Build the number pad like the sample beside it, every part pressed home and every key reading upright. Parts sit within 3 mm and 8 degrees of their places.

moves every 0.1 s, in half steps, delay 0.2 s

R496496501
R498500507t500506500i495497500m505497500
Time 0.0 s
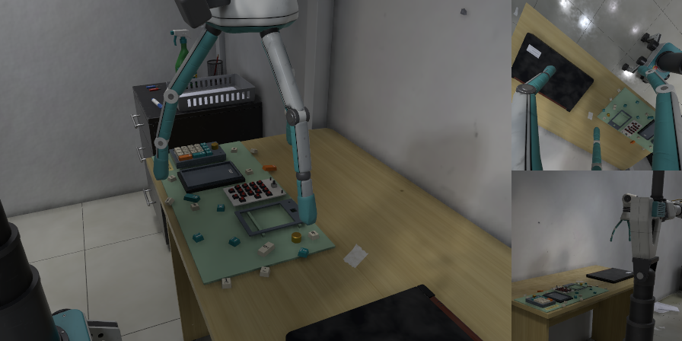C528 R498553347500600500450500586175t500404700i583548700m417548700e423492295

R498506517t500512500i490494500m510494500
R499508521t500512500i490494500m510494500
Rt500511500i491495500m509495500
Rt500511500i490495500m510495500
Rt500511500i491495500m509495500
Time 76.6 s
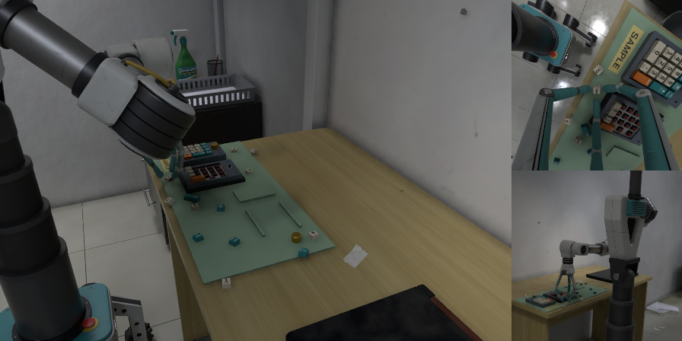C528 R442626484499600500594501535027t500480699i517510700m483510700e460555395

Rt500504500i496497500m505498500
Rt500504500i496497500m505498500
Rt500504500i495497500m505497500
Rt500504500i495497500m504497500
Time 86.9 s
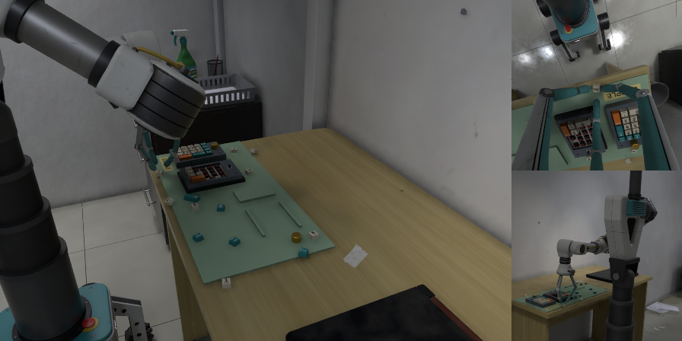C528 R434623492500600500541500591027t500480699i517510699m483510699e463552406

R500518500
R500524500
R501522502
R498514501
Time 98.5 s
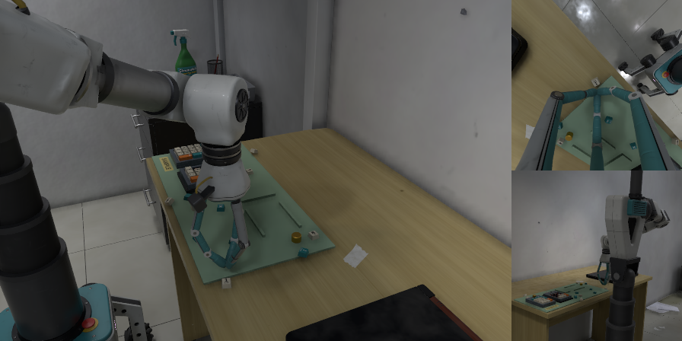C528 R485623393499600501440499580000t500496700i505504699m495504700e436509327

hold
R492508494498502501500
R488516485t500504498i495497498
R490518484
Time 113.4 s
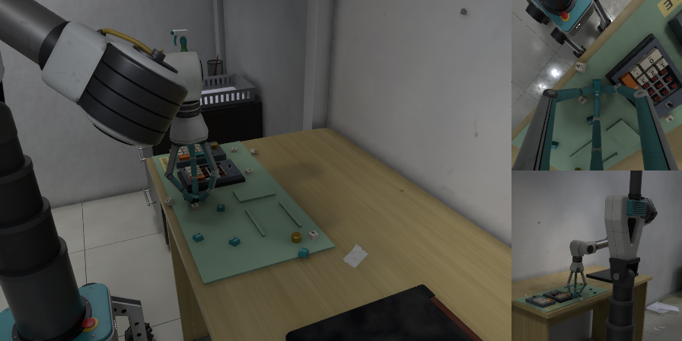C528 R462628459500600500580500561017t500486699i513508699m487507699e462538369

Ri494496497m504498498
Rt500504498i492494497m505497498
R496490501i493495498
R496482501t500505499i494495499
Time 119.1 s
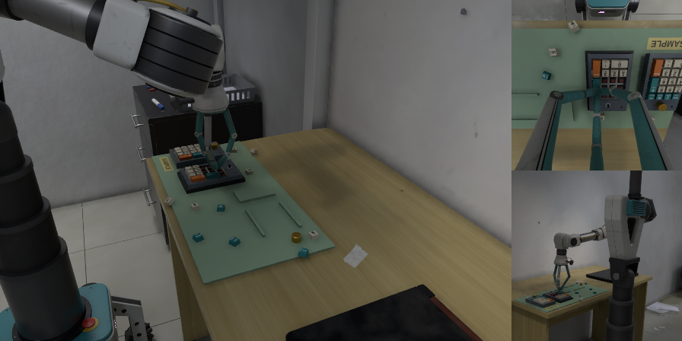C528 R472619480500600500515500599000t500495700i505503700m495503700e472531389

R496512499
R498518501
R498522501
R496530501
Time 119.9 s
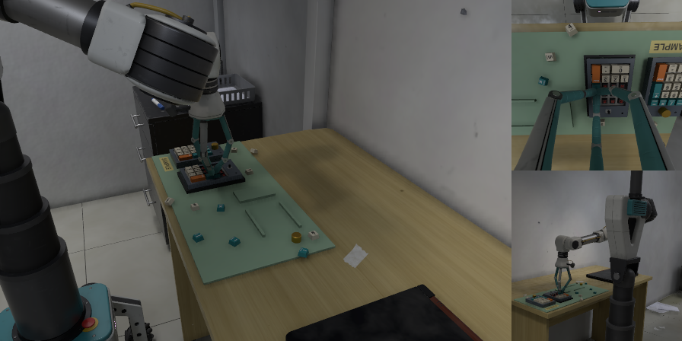C528 R470622479501600501515499599000t500494699i505502699m495502699e471533389

hold
hold
R498522499
R498502499e503492495
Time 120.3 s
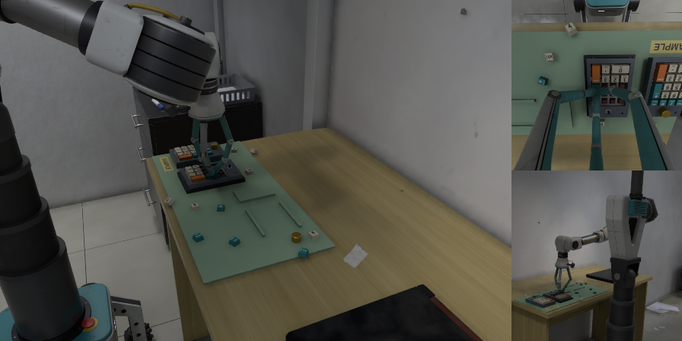C528 R470622479501600501515499599000t500494698i505502698m495502698e471533390

R498490499t500501500i498500500m502500500
R496482501t500492500i506504500m494504500
R499478511t500487500i511507500m489507500
R501478527t500488501i511507501m489506501
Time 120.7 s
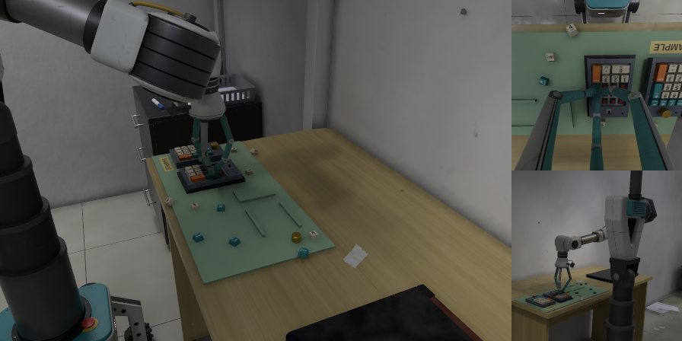C528 R470622479500600500515500599000t500493699i505503699m495503699e472532389

R510484553i507504501m493504501
R517486580
R522488606
R525490624
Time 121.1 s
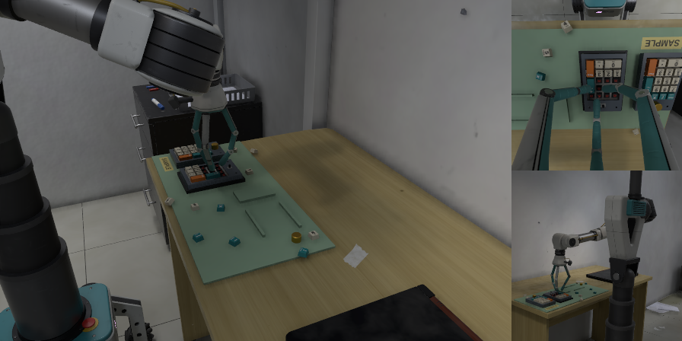C528 R471619485500600500515500599026t500481700i517510700m484509700e473531393

R527492631500502500500
R527496631
R526504621e484496618
R523514608
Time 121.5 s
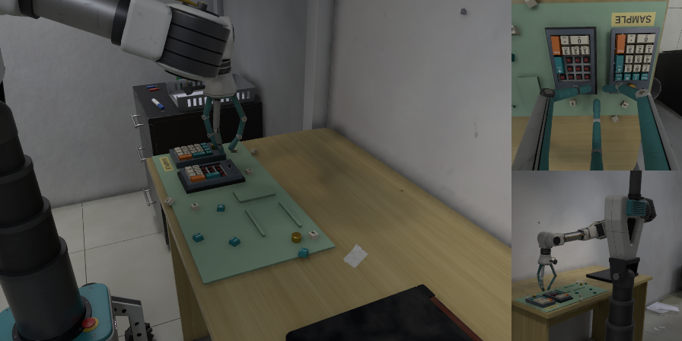C528 R476618506499600500516500599026t500480700i517510700m483510700e474532412

R517522580
R510526553
R503524526
R501518510
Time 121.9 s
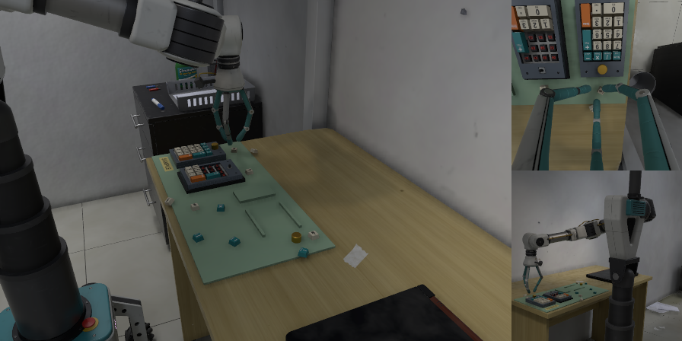C528 R480620523499600499516501599027t500480700i517510700m483510700e470532432

R499510502
hold
hold
hold
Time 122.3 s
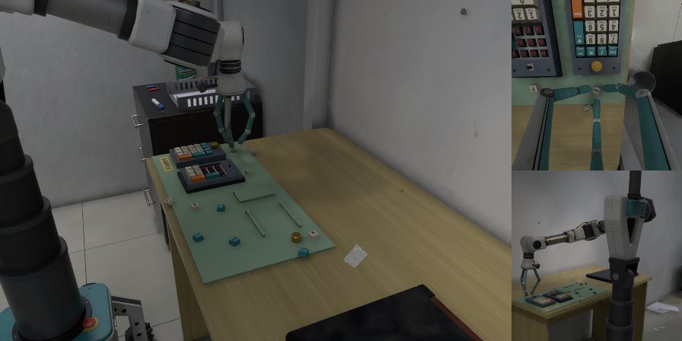C528 R481624526500600500516500599027t500480700i517510700m483510700e468533436

R498506499500496500500
R498516499500494500500
R498522499499494498500
R498520501
R498514501
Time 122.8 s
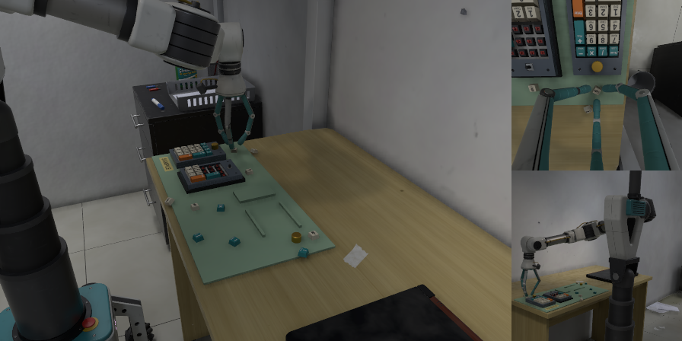C528 R481625525500600500515500599027t500480700i517510700m483510700e468534436

R498508501t500503500i497498500m503498500
Rt500506500i495497500m505497500
hold
Rt500506500i495497500m505497500
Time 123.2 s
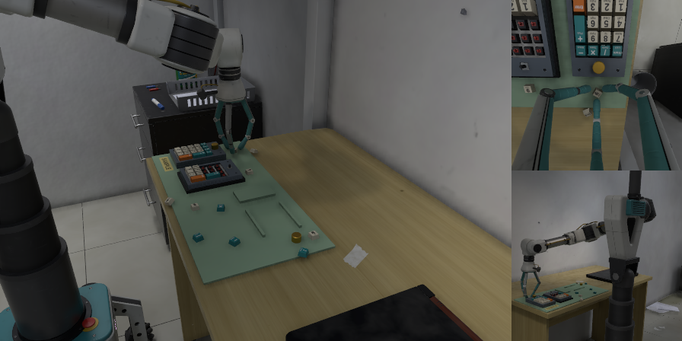C528 R481628525500600500513500599025t500481700i516509700m484509700e467535436

Rt500502499i497498499m504498499
Rt500503499i495497498m506497498
R498496501
R498486501t500502499m505498498
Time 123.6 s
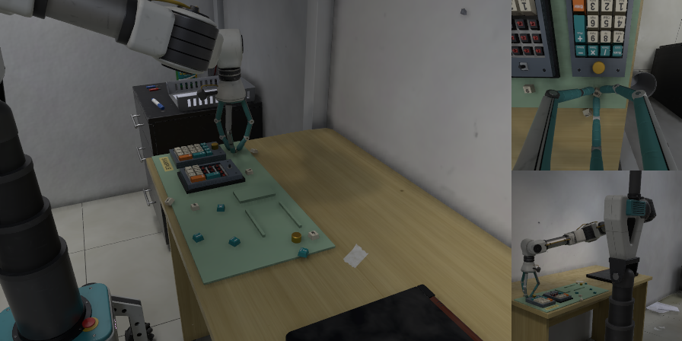C528 R481628525500600500513500599014t500488700i513506700m487506700e467535436

R498472499500498500500i495499498
R497456495500490500500
R492448486499478502500
R488450470497454503500e522464473
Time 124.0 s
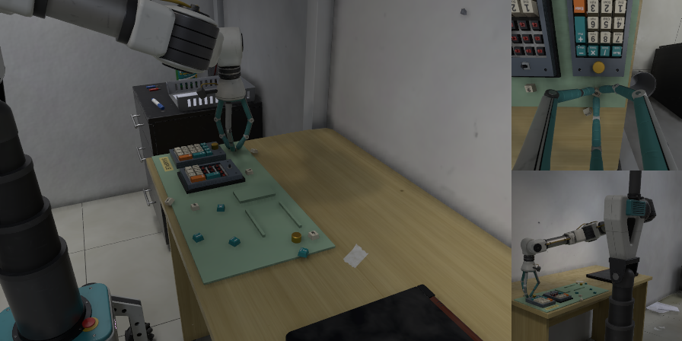C528 R481626525500600500513500599013t500489699i512506699m488506699e468535436

R482458455493432506500
R478474440491410506500
R473488431492398508500
R473496424493390512500m505499498
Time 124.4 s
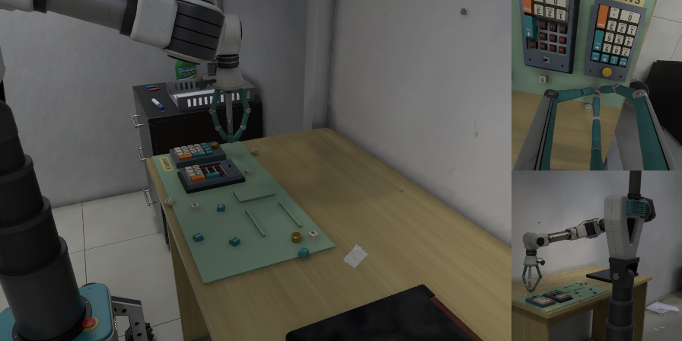C528 R479618521499600499490501599013t500489699i512506699m488506699e471529431

R471498423493386514500e516476452
R472498425494386516500e515474455
R472500425494386516500e513476457
R472500425497386519500e511480456
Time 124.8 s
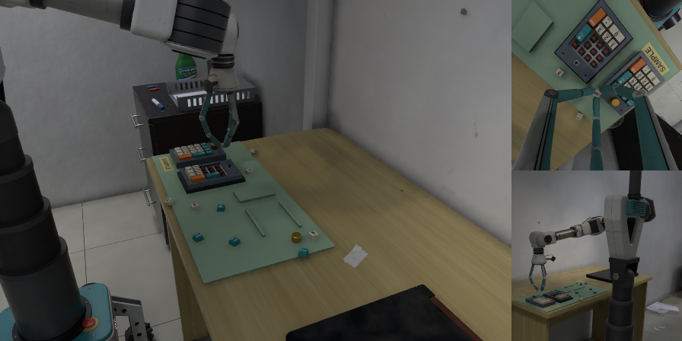C528 R475617507496600493432502573013t500489699i512506699m488506699e474525423

R472500425497388519500
R475502430497396521500
R477508438497408519500
R482512455498430515500
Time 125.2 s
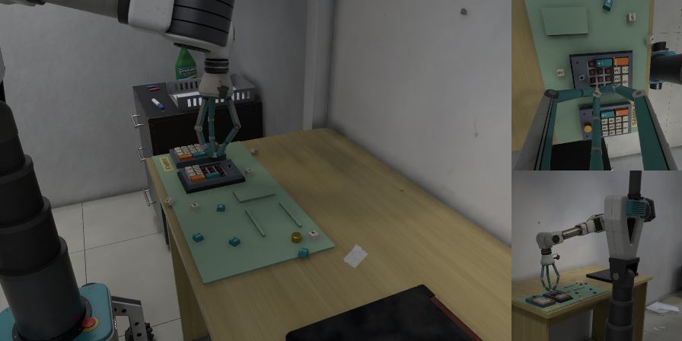C528 R470617494492599487401494514013t500489699i512506699m488506699e476521414

R486514471499454511500
R492512486500476506500
R497508495
R498504501
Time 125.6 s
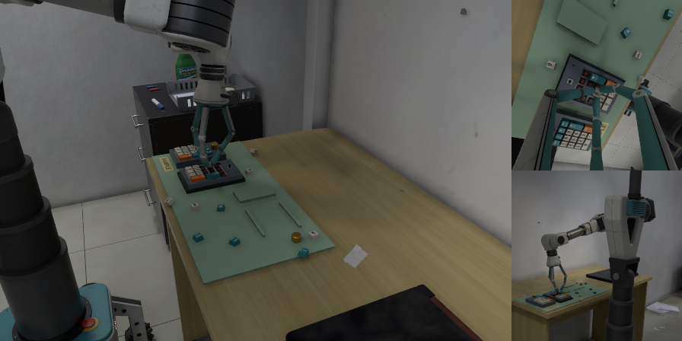C528 R467619484490598482406485468013t500489699i512506699m488506699e477521410

hold
hold
R498498501
hold
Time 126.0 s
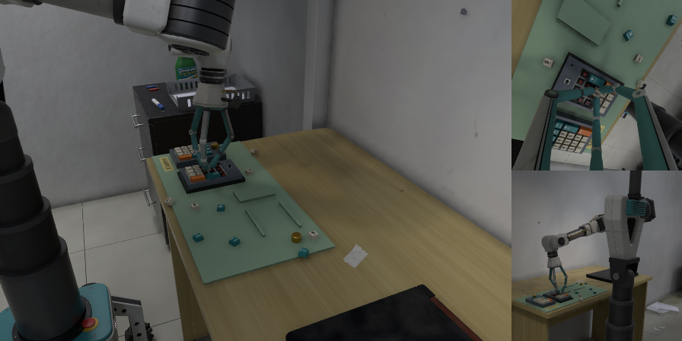C528 R467620483489598481408483464013t500489699i512506699m488506699e477522410

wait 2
R500504500502502499500
R499508498504506499500
R499510498
R499506498
R498504501
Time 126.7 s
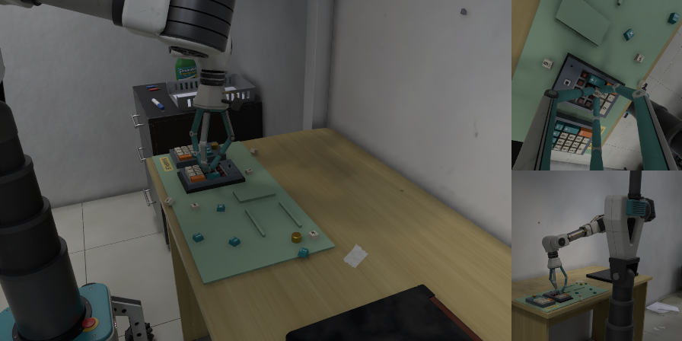C528 R467622483489598483407484466013t500489699i512506699m488506699e477522409

hold
hold
Rt500501500i496499499m504499499
Ri499500500m501500500
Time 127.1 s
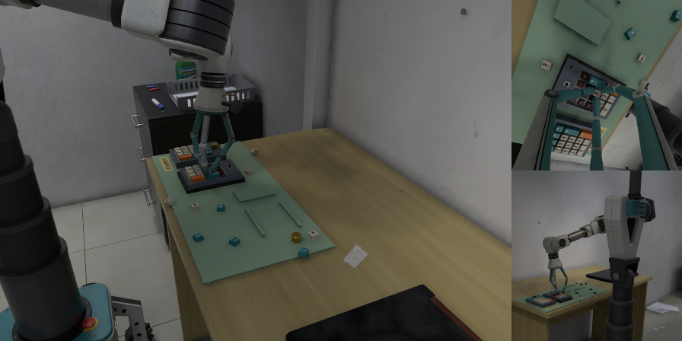C528 R467623483489598483407484467013t500489699i512506699m488506699e476523408

Rt500499500i501500500m499500500
Ri501501500m499501500
Rt500498500i502501500m498501500
Rt500497500i502501500
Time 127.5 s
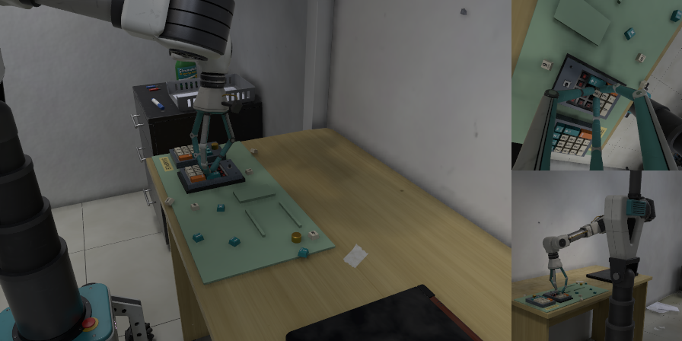C528 R467623483489598483407484467015t500488699i513506699m487506699e476523408

Rt500496500i502502500m498502500
Rt500496500
Rt500497501
Ri501501500m499501500
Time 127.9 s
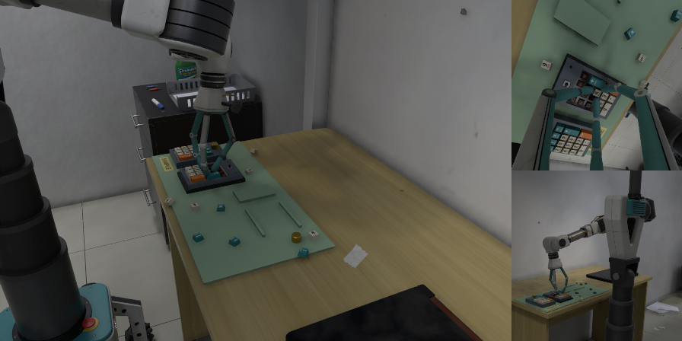C528 R467623483489598483407484467021t500484699i515508699m485508699e476523408

hold
R499494502
R499488502502500499500
R495482503507500496500
R490480503516500490500t500503500i497499500m502499500
R485482500521500486500t500505500i496498500m504498500
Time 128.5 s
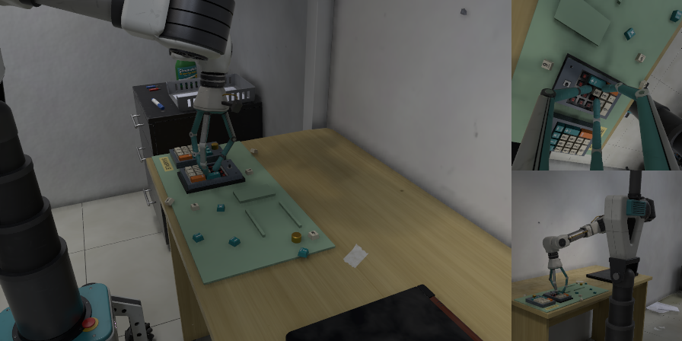C528 R467622483489598483407484467025t500482700i516509699m484509699e476523408

R483484498523500484500t500505500i496498500m504498500
R483490498517500487500t500505500i496498500m504498500
R485492500514500490500t500505500i496498500m504497500
Rt500505500i496498500m504497500
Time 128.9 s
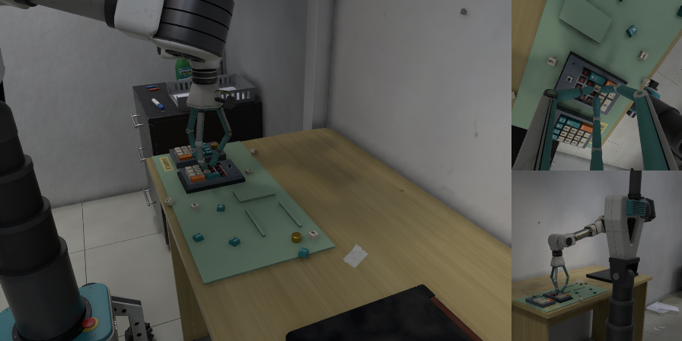C528 R466619484496600494406494465016t500486700i513507699m487508699e476522400

Rt500505500i496498500m504497500
Rt500505500i496498500m504498500
Rt500505500i496498500m504498500
Ri496497500m505498500
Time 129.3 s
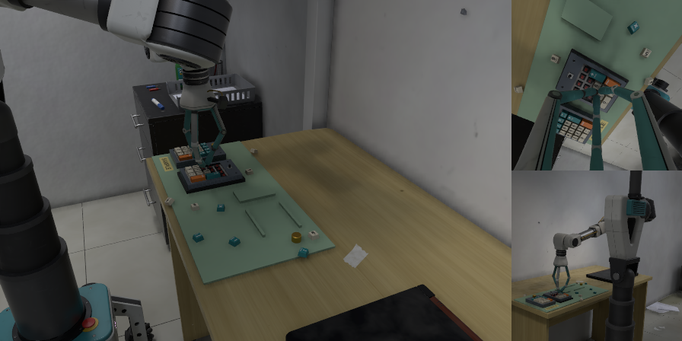C528 R465618484501600500406501465005t500493700i508505699m492504699e476523396

R498500501t500503499i498498499m502499499
R505506495t500507497i494496497m507496497
R510512491i493496497
R510514489t500506498
R505512495
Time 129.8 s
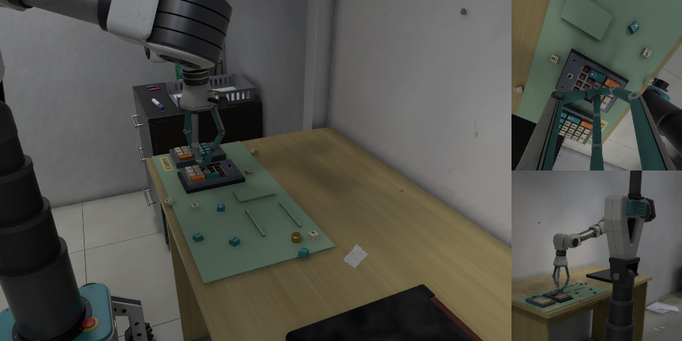C528 R465619484500600500406500465000t500496700i506504700m494504700e476523396

R500512500
R499516502
R498522501e499506504
R498532501
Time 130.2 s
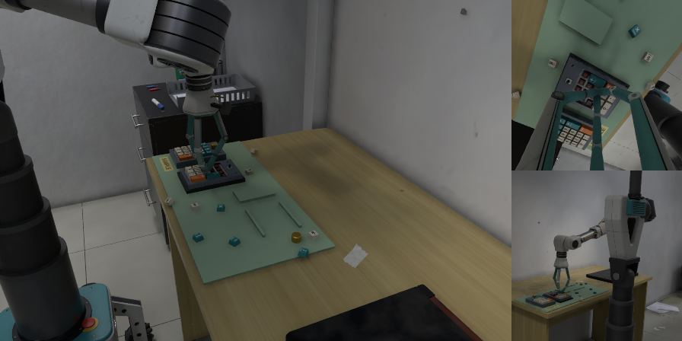C528 R466622483500600500406500465000t500496700i505504700m495504700e475524395

R498538501m506495498
R498542501
R496544499
R496544499
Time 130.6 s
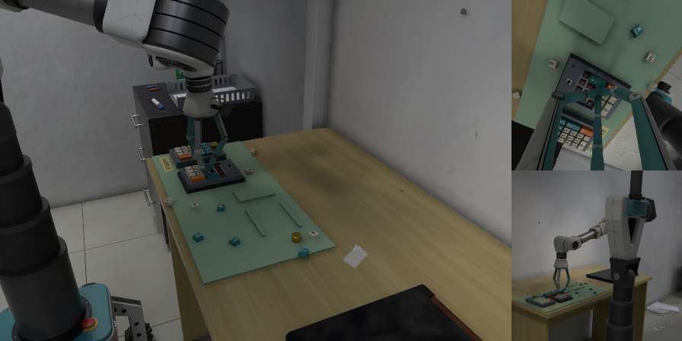C528 R467622483501600501406501465000t500498699i506506699m495506699e475524396

hold
hold
R496522499
R496504499i494494499
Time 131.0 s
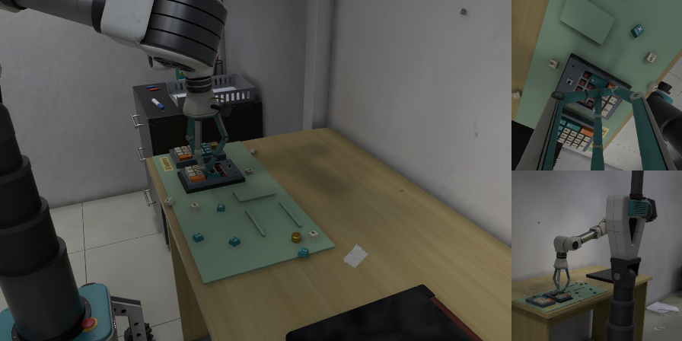C528 R467622483501600501406502465000t500498698i506506698m495506698e475524396

R496492499499502502500t500499500i498496500m502496500
R495482497t500490500i506501500m494501500
R495480489500510500500t500484500i511505500m489505500
R494480477500520500500m489506500
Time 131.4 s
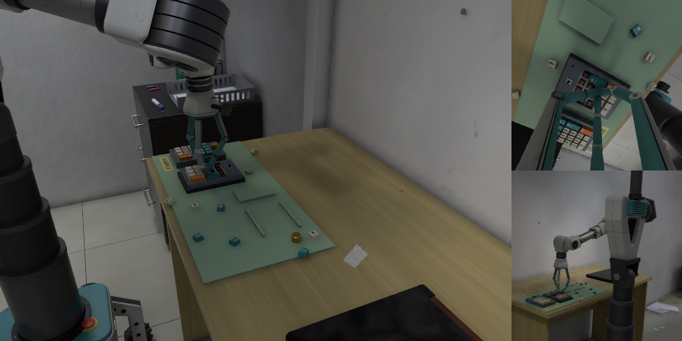C528 R466622483500600500406500465000t500497699i506505699m495505699e476524396

R489484451500542500500
R487486427500562500500
R484488401500584500500i501501500
R483492389500594500500
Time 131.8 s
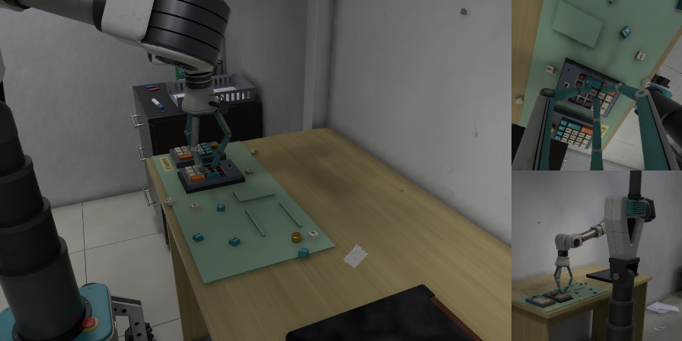C528 R466619479500600500403500476025t500481699i516509699m484510699e475523391

R481504391500594500500
R482514403500586500500e457504400
R487524427500566500500
R491526453500544500500
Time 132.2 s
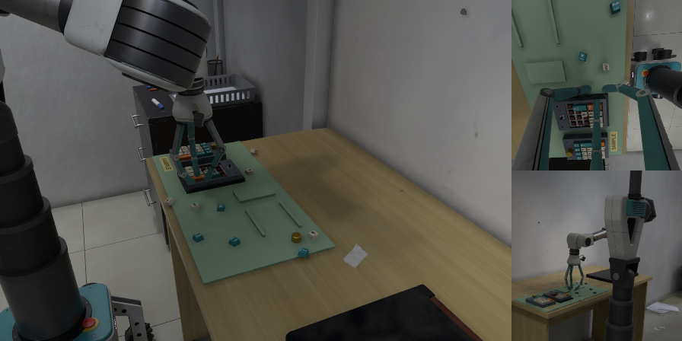C528 R464618461500600500404500528027t500481699i517510699m483510699e469524372

R494524477500522500500
R495518491
hold
hold
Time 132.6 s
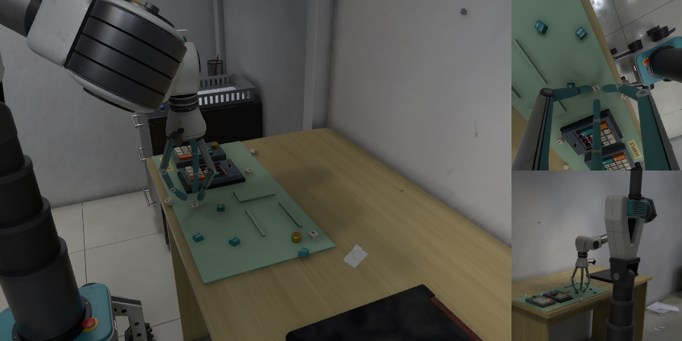C528 R462622451500600501418500557027t500481699i517510699m483510699e464525362

hold
hold
R498508501498498501500
R498516501
R498522501
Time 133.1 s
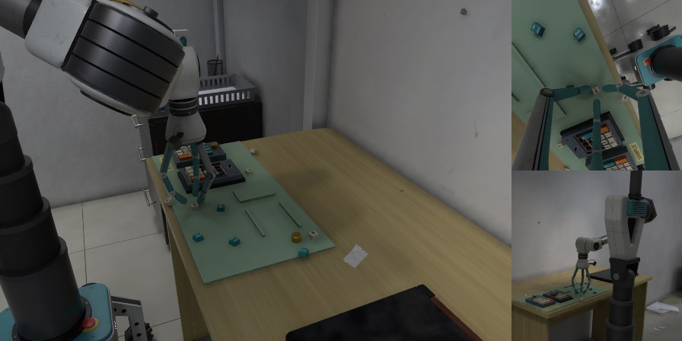C528 R462624450500600501418500558027t500481699i517510699m483510699e464526362

R496518501
R496514501
R499508502t500502500i498499500m502499500
Rt500505500i493496500m507496500
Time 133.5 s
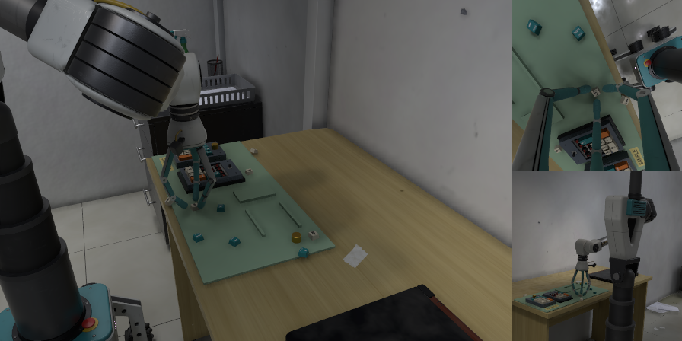C528 R462627450500600500418500557027t500481699i517510699m483510699e464528363

Ri496498500m504498500
Rt500505500i496498500m504498500
Rt500501500i499499500m501499500
Rt500503499i495497498m505496498
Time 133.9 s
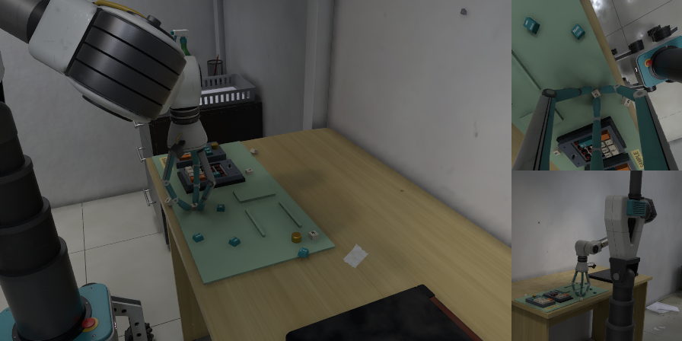C528 R462628450500600500418500557017t500485699i512507699m487508699e464528363

R498496501
R498486501t500504499i496497499m506495498
R496472501i497498500
R498456509498508501500
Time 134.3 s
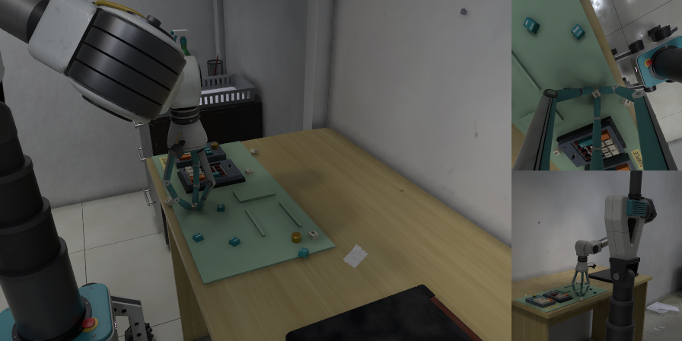C528 R462628450500600500418500557014t500486699i510506698m488508699e464528363

R501448518497520503500
R502450537495542505500
R502460555492562508500
R507474571488582509500
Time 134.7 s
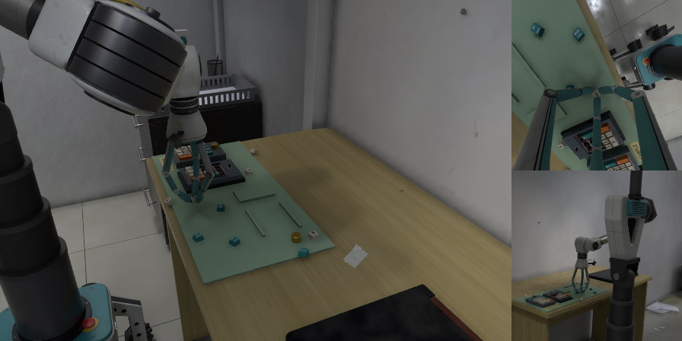C528 R462622451499600499421500561013t500486699i510505699m489507699e465526364

R508486583484594510500i496499498m504495498e531516593
R507496589482602509500e527520600
R508498591479604508500e522520604
R507498589476604504500
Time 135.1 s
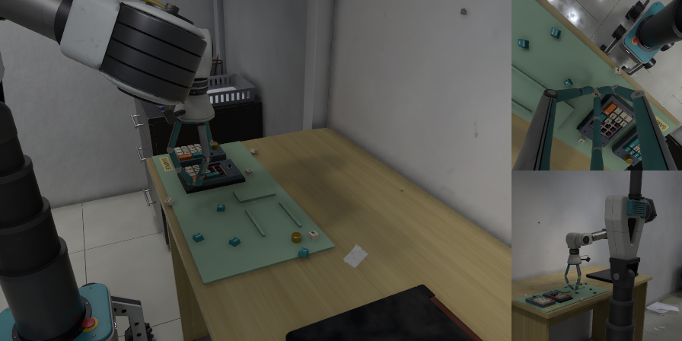C528 R463617462492600495454501589013t500486699i510505699m489507699e470528376

R507498587474602503500t500505498i498499499m505496498
R505502581476594502500
R505508571477582500500
R504512555483562498500
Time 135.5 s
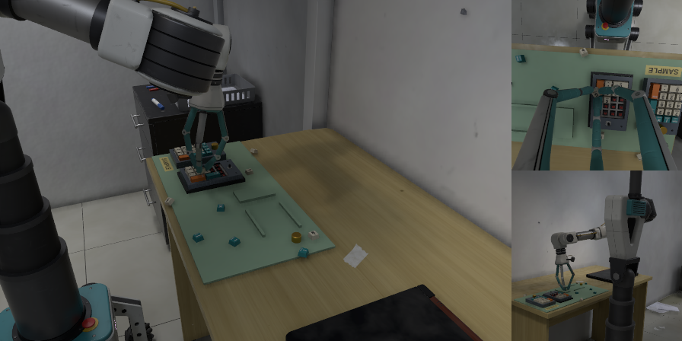C528 R464617477483598488514514598013t500486699i509505698m488507699e473531395

R502514537487542499500
R501512518494522500500
R498508507
R498504501
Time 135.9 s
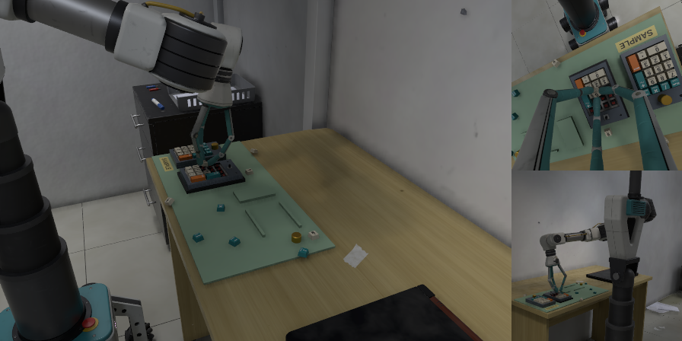C528 R465619487477596485552525581013t500486699i510506698m488507699e472535408

hold
hold
hold
R499504502498500501500
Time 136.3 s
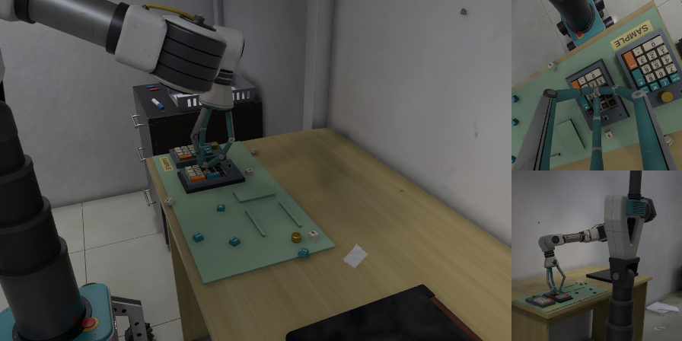C528 R465620488477596485555526579013t500486699i510506698m488507699e472536409

R499510502498500499500
R499514502
R498510501
R498506501
hold
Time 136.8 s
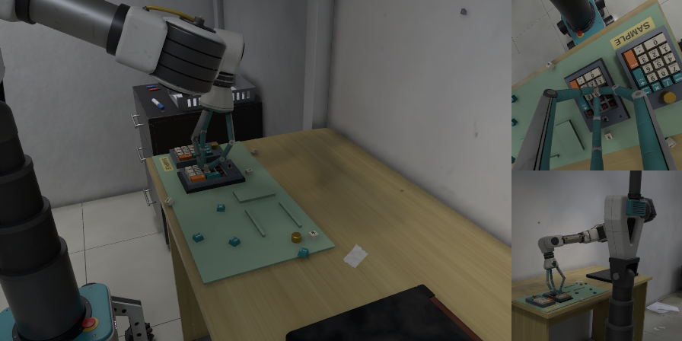C528 R465622488477596483555527579013t500486699i510506698m488507699e472536410

hold
R498500501t500503500i498500500m504496499
Rt500501500i499500500m501499500
Rt500499500i501500500m499500500
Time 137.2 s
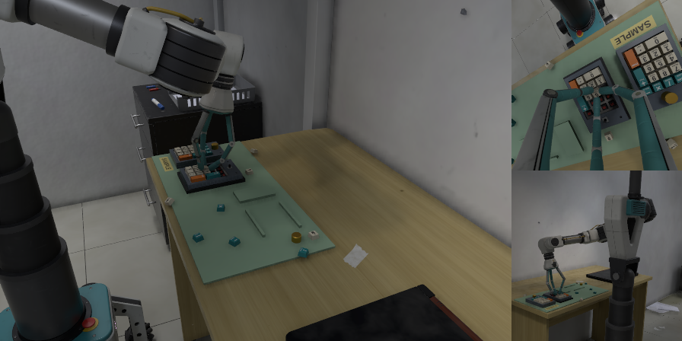C528 R465623488477596484555527579013t500486699i510506698m488507699e471537410

Ri501500500m499500500
Rt500498500i502501500m499501500
Rt500497500i503501500m498501500
Rt500497500
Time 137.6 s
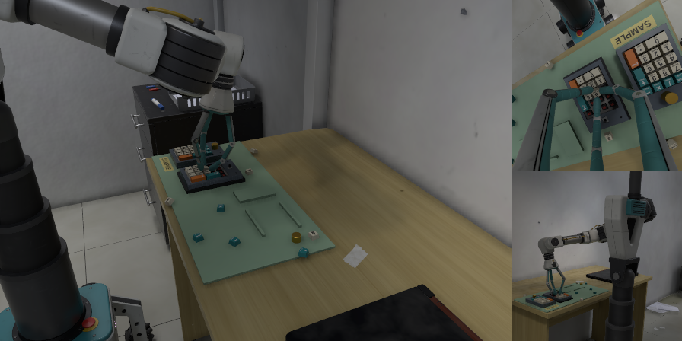C528 R465623488477596484555527579016t500485699i510506699m487508700e471537410

Ri502501500m498501500
Ri502502500
R499492502
R499488502i501501500
R500480500506500490500i501500500e507486480
